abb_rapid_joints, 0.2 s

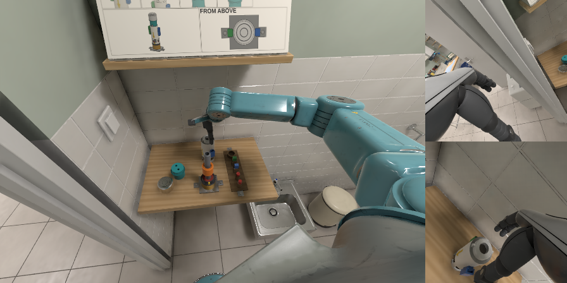R joints 74 48 -77 104 41 -79 73, 555 -250 173, -1 0 -100, 96 -27 -1, 84, tips 15 -3 124, 22 96 125, 4 96 125. L joints 132 72 -60 131 111 -112 63, 285 293 508, 0 0 -100, -100 0 0, 96, tips 15 12 123, 21 -106 124, 4 -106 125. Torso joints 347. Base. Head -28 45. Camera 126 -38 605, 62 -33 -71, -47 -88 0
T_ROB_R: MoveAbsJ [74.5,48.0,-76.7,103.5,41.3,-78.5,72.8], vmax, fine, tool0;
T_ROB_R: g_MoveTo 83.7;
T_ROB_R: Set_thumb [14.6,-2.8,124.5];
T_ROB_R: Set_index [21.7,96.1,125.4];
T_ROB_R: Set_middle [3.8,95.7,125.2];
T_ROB_L: MoveAbsJ [132.4,72.4,-59.6,131.0,110.9,-112.4,62.7], vmax, fine, tool0;
T_ROB_L: g_MoveTo 96.0;
T_ROB_L: Set_thumb [15.2,12.0,123.1];
T_ROB_L: Set_index [21.2,-105.7,124.2];
T_ROB_L: Set_middle [4.1,-106.2,125.3];
Set_torso [347.3];
Set_base [0.0,0.0,0.0];
Set_head [-28.3,45.2];

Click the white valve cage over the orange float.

T_ROB_R: MoveAbsJ [74.2,47.1,-76.7,102.3,40.4,-79.1,74.0], vmax, fine, tool0;
T_ROB_R: Set_thumb [14.7,-2.7,124.5];
T_ROB_R: Set_index [21.6,96.2,125.4];
T_ROB_R: Set_middle [3.9,95.9,125.1];
Set_base [0.0,-0.1,0.0];
Set_head [-28.2,45.1];
